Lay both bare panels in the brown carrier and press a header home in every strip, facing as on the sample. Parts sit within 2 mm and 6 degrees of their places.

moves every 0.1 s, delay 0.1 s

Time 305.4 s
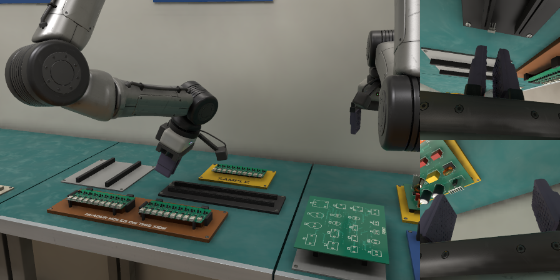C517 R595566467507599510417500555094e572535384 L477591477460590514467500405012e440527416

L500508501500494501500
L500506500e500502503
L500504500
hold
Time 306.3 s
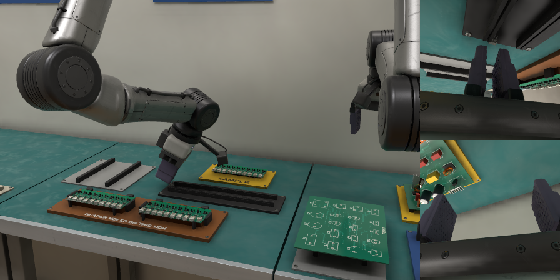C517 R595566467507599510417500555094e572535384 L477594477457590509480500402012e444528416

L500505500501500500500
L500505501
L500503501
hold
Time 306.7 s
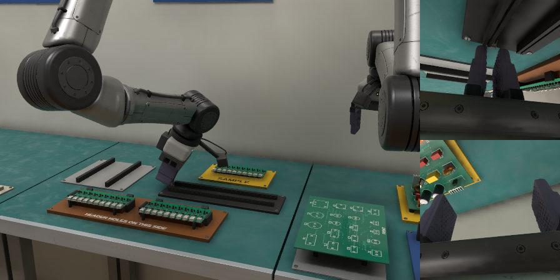C517 R595566467507599510417500555094e572535384 L477596477457590509480501402012e444528416

hold
L500500499500500499497
hold
L500500500
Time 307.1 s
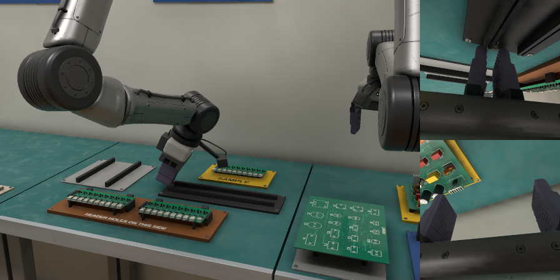C517 R595566467507599510417500555094e572535384 L477596478458590509480501402012e444528416

hold
L500500500500500500497
L500500500
hold
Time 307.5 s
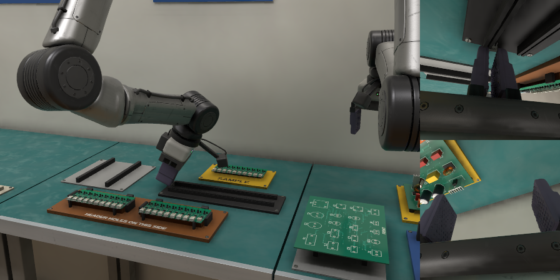C517 R595566467507599510417500555094e572535384 L477596478458590509480501402008e444528416

hold
L500497500
L501493499500501500500
L502488495500505500500
L505484489499511499500
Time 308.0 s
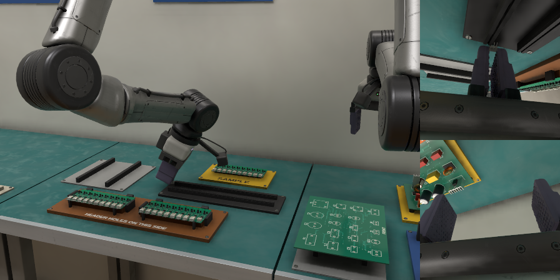C517 R595566467507599510417500555094e572535384 L477595478458590510479501402007e444528416

L510485477498523496500e472486494
L516489465497536494500e460481497
L519495457495543494500e458481502
L521500455494546494500e463485509
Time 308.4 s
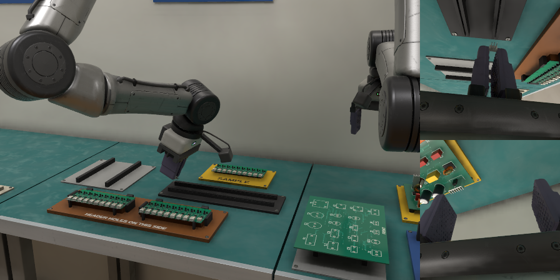C517 R595566467507599510417500555094e573535384 L482589468468593520448500414007e433522413

L522502455493547494500e469490514
L522502454492547496500e476495517
L522502454491547498500e485501519
L521503455491546499500e492506519
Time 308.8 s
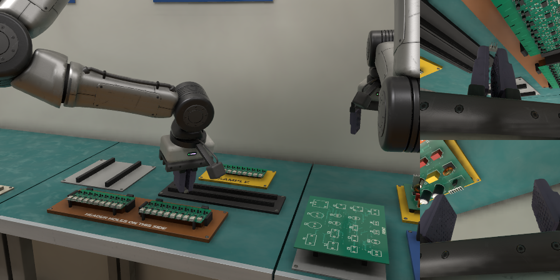C517 R595566467507599510417500555094e573535384 L491589448491597525405500468007e420518418

L518504462492540500500
L514506471494531500500
L509508482496520500500
L505508491498510500500
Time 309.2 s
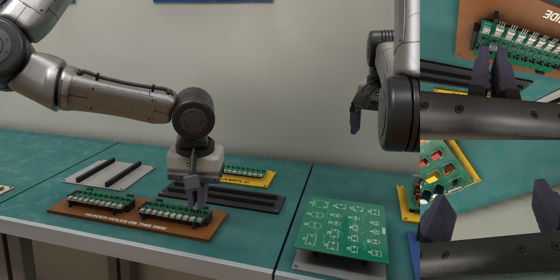C517 R595566467507599510417500555094e572535384 L498590433503599516402500521007e419520424

L502506496499504500500
L501505499
hold
hold
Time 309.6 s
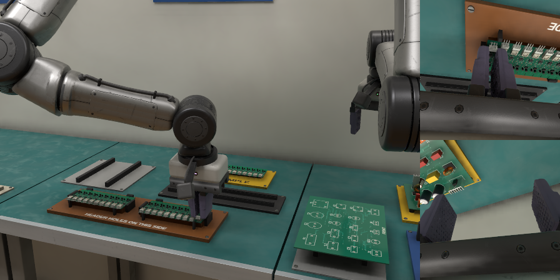C517 R595566467507599510417500555094e572535384 L500593429505599513406500535007e420522425

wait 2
L500501500
hold
L500501500500500500505
hold
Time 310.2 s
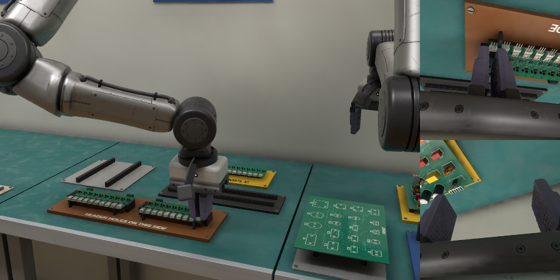C517 R595566467507599510417500555094e572535384 L500594429505599513406501535007e420522426

hold
hold
hold
hold
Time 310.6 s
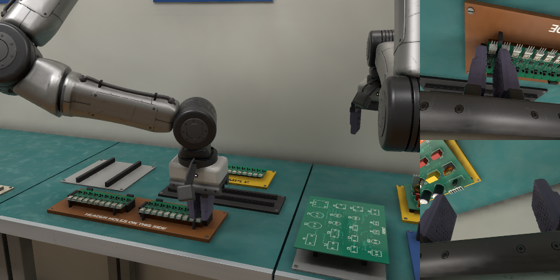C517 R595566467507599510417500555094e572535384 L500594429505599513406501535012e420522426

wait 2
L500498500
L499497500499500501500
L495500500493499503500
L492502500488499505500
L494503501491500504500
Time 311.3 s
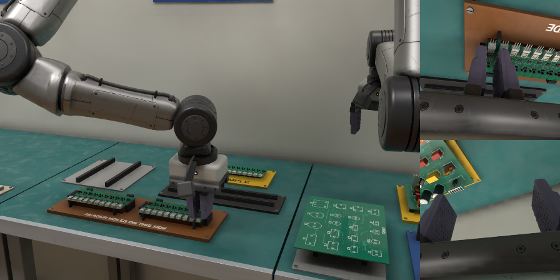C517 R595566467507599510417500555094e572535384 L500593429504599511406500535012e420522426

L498504500496500502500
L500506499
L500508500
L500508500
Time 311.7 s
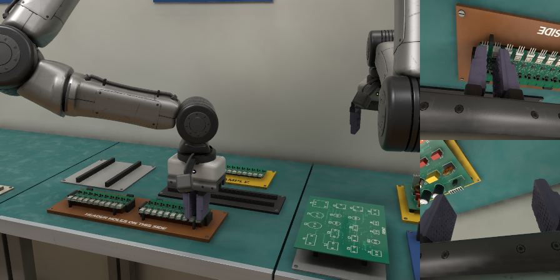C517 R595566467507599510417500555094e572535384 L498594429500600500406500534012e420523427

hold
hold
L500502500
L500495500501500500540e498500502
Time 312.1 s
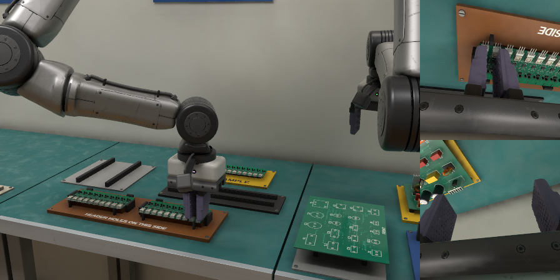C517 R595566467507599510417500555094e572535384 L498594429500600499406500534012e420523427

L500487500501500500540
L499480500500500500540
L500472499500500500540
L500465500500500500540
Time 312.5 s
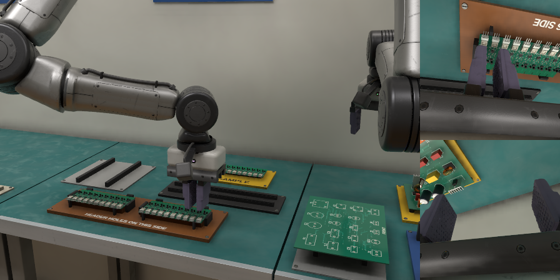C517 R595566467507599510417500555094e573535384 L498588429500600500406500534014e419522427

L500461500500500500540
L500460500500500500540e496493493
L500464500500500500540e498495494
L500470500501500500540e499496494
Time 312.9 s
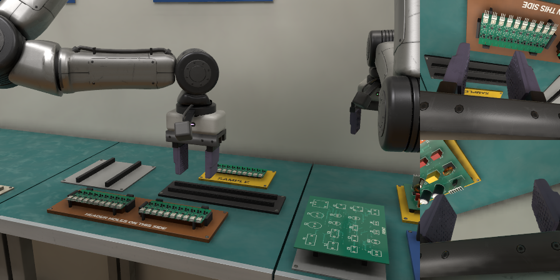C517 R595566467507599510417500555094e573535384 L498571429500600500406500534051e416519424

L500479499500500500540e501496494
L500488500500500500532e501498496
Le501500499
L501499500
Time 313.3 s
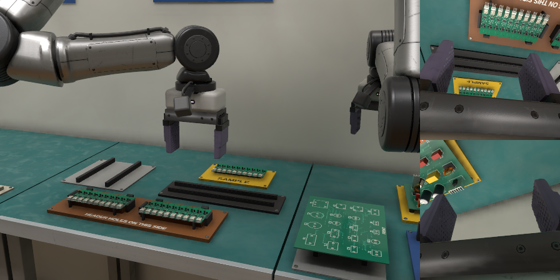C517 R595566467507599510417500555094e573535384 L498563429500600500406500534084e416517422

hold
L500500500
hold
hold
hold
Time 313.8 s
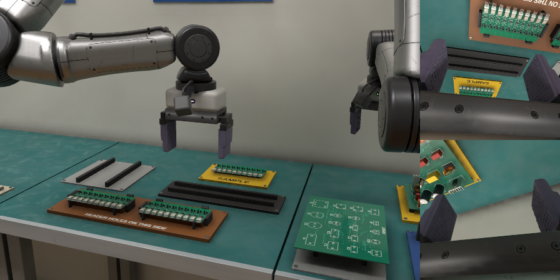C517 R595566467507599510417500555094e573535384 L498563429500600500406500534094e416517422

hold
hold
hold
hold
